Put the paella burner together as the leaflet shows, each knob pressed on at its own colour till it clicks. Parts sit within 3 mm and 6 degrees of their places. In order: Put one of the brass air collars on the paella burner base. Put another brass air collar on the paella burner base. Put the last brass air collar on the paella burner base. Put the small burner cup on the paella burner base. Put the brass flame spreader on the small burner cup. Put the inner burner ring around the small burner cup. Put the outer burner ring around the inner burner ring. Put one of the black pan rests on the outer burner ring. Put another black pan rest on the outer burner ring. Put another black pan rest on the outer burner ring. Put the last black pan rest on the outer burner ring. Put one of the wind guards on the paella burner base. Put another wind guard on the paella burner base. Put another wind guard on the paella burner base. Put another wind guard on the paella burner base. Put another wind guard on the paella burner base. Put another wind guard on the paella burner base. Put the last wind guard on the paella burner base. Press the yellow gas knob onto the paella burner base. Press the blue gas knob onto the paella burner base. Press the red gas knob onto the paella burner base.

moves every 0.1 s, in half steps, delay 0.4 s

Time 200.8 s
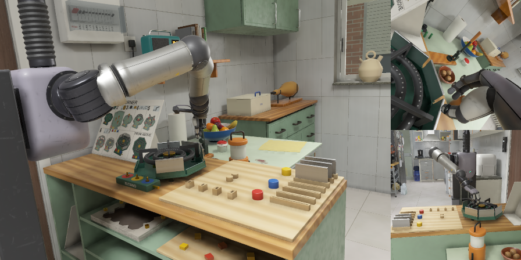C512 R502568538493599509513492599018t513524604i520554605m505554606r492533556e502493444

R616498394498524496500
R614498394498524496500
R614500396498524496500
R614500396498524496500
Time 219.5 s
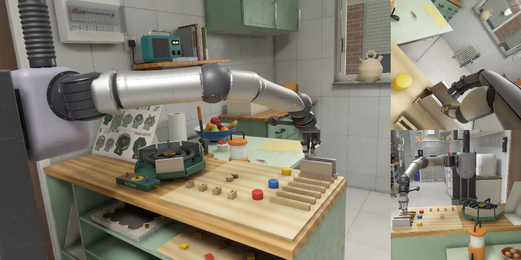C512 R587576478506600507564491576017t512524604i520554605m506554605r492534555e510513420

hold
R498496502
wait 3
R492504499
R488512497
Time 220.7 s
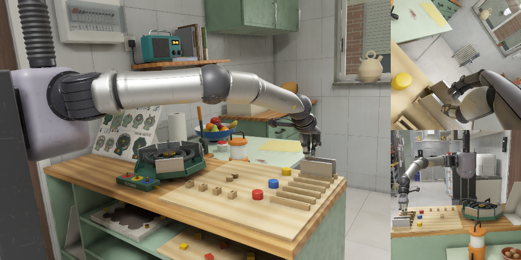C512 R587577478506600507564491576017t512524604i520554605m506554605r492534555e510513420

hold
hold
hold
Rt500504500i500495500m500496500
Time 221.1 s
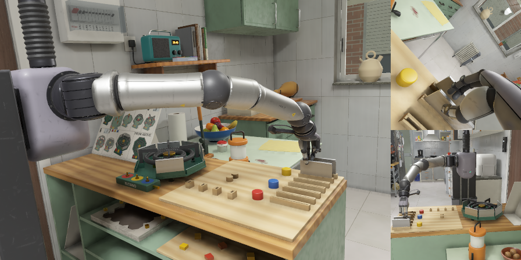C512 R587583478506600507564491576017t512524604i520554605m506554605r492534555e510517421

Rt500505500m500495500
Ri500494500m500495500
Rt500504500i500494500m499495500
Rt500504500i500494500m500495500
Rt500504500i500494500m500495500
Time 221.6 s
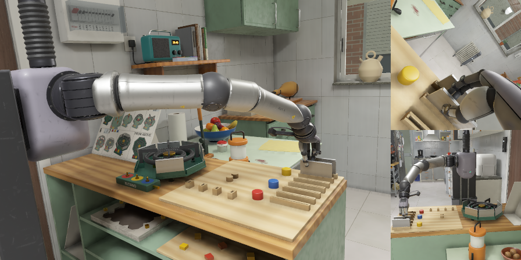C512 R587584478506600506564491576016t512525604i520553605m506554605r492534555e510517422

Rt500505500m500495500
Rt500504499i499496499m500498499
Rt501512495i497493497m499496497r500500498
Rt502519491i497491495m499493495
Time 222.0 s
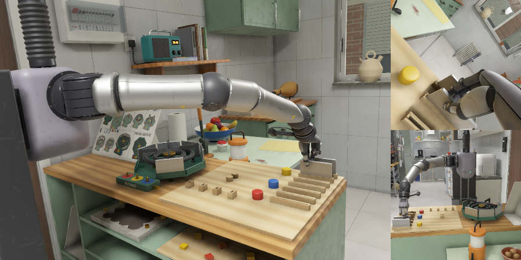C512 R587584478506600506564491576004t513530604i520546606m505547606r492534555e510517422

R498494500t503520491i497491495r500500497
R498476500i497490496m499492496
R496456500i497489496r500500498
R488440501500498500500t502517493r500500498e502464474
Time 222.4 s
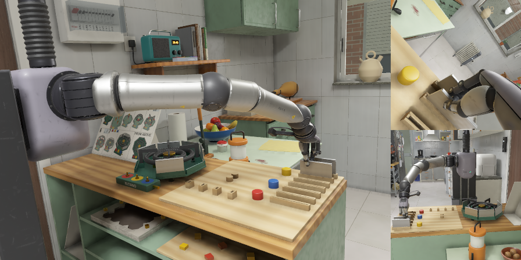C512 R587584478506600506564491576000t512532605i520544606m505544605r492534555e510517422

R478430504500492500500r500500498e499458464
R463428509500486500500
R451430514500478500500r500500498
R432434520500470500500
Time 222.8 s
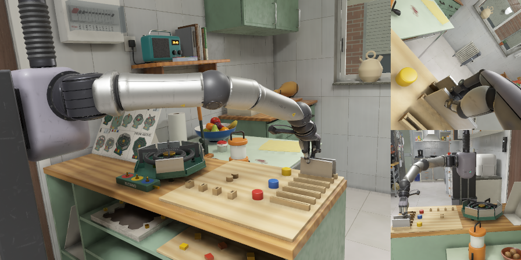C512 R587581478506600506564491576000t512534604i519544606m504544605r492534552e510515421

R413438526500462498500
R397444531498456498500r500501498
R382450533498450498500
R370458538498442498500
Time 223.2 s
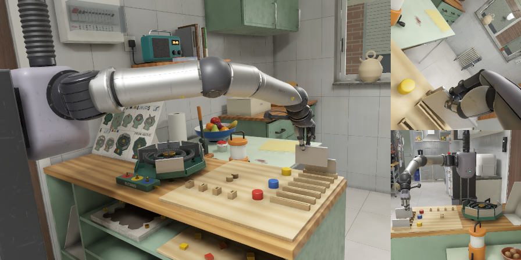C512 R583570479506600507559491580000t512533604i519543606m504544605r492534550e510508415

R360466541500438498500
R353474543500434498500r500501499e493502471
R351480542500434498500e496506482
R351486544500434498500
